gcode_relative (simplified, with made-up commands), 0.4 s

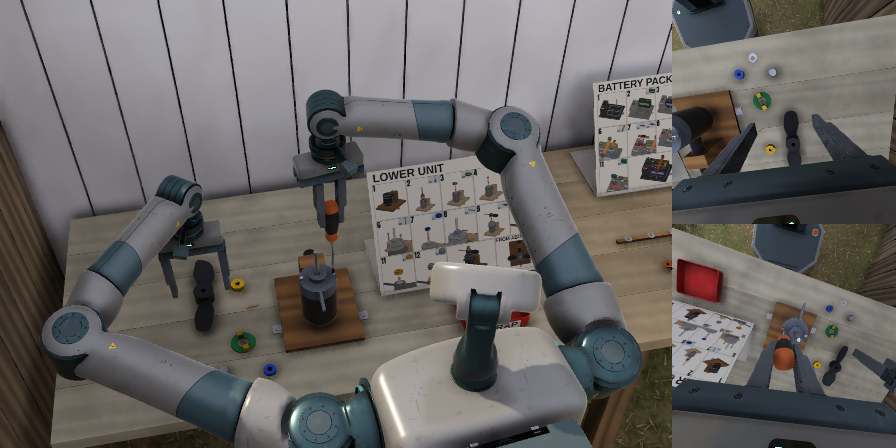R 566 89 1171, 0 0 -100, -7 100 0, 29. L 590 374 1028, 0 0 -100, 9 100 0, 99. Camera -557 356 2287, 69 -17 -70, -27 -96 -3

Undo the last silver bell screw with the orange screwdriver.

T1 G91 G1 X-1.2 Y-1.3 Z0.1 A0.0 B0.2 C-47.8 S0.2
T2 G91 G1 X-0.1 Y0.1 Z0.0
